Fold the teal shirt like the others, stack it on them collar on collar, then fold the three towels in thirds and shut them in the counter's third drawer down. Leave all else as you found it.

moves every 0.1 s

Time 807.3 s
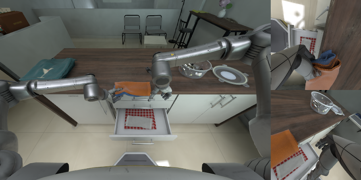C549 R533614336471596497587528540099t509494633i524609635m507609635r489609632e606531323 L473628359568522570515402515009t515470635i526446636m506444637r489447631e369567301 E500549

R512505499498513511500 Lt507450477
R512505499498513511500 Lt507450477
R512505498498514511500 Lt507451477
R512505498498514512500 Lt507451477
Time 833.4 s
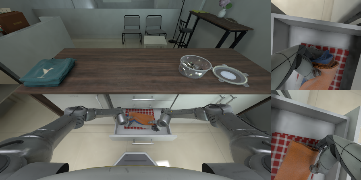C549 R539724334431566531560575473052t513517634i525585635m506585635r489585631e607607301 L490726350559553561537415538009t515469635i526445636m507443638r489447632e417618304 E500549

Lt507451477
R504499499500499499500 Lt507451477
R509499499499498499500 Lt507451477
R512498499499498499500 Lt507451477
R512498499500498498500 Lt507451477
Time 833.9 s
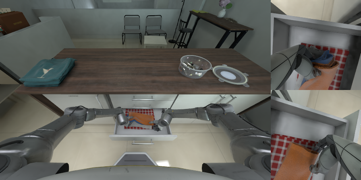C549 R542724334431567529561574474052t513517634i525585635m506585635r489585631e608606301 L490726350559553561537415538009t515469635i526445636m507443638r489447632e417618304 E500549

R512498499500498498500 Lt507451477
R512498499499497498500 Lt507451477
R513498499499497498500 Lt507451477
R512498499 Lt507451477
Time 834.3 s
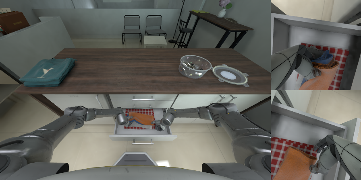C549 R548724334432569526565572475052t513517634i525585635m506585635r489585631e610604301 L490726350559553561537415538009t515469635i526445636m507443638r489447632e417618304 E500549

R514493501501498503500 Lt507451477
R517485503503498510500 Lt507451477
R520480504505498514500 Lt507451477
R521478504505498515500 Lt507451477
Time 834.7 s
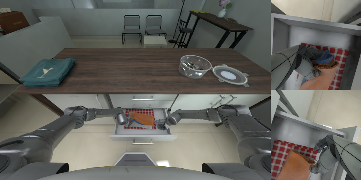C549 R554719335425560526557580479052t513517634i525585635m506585635r489585631e619601295 L490726350559553561537415538009t515469635i526445636m507443638r489447632e417618304 E500549

R521478505506498515500 Lt507451477
R521479506506499515500 Lt507451477
R522479506506499515500 Lt507451477
R521478505506499515500 Lt507451477
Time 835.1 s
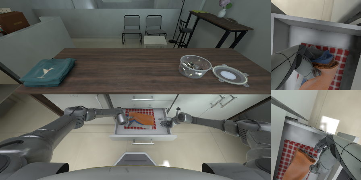C549 R562710338413542527540591487052t513517634i525585635m506585635r489585631e630604276 L490726350559553561537415538009t515469635i526445636m507443638r489447632e416618305 E500549

R515484503505499511500 Lt507451477
R507492501503500506500 Lt507451477
Lt507451477
Lt507451477
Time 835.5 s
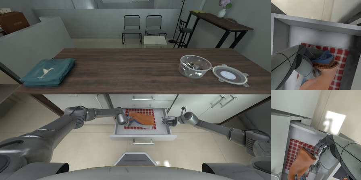C549 R566705339409531528530595491052t513517634i525585635m506585635r489585631e632608267 L490727350559553561537415538009t515469635i526445636m507443638r489447632e416618305 E500549

Lt507451477
R499499499 Lt507451477
Lt507451477
R498499500 Lt507451477
